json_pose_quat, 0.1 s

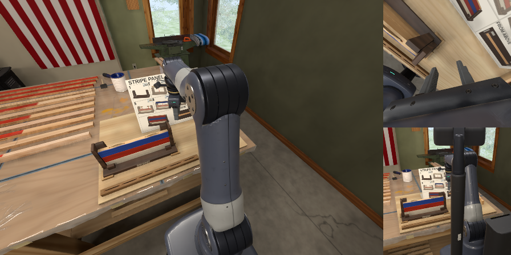R 539 -28 189, -1 1 -100, 89 -45 -1, 44. Base. Camera 16 121 628, 66 -28 -70, -39 -92 0
{"arm": {"position": [0.539, -0.028, 0.189], "rotation": [0.004, -0.851, -0.525, 0.001], "gripper": 0.044}, "base": [0.000, 0.000, 0.000]}

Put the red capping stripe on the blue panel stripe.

{"arm": {"position": [0.554, -0.078, 0.180], "rotation": [0.000, -0.907, -0.421, -0.002]}}
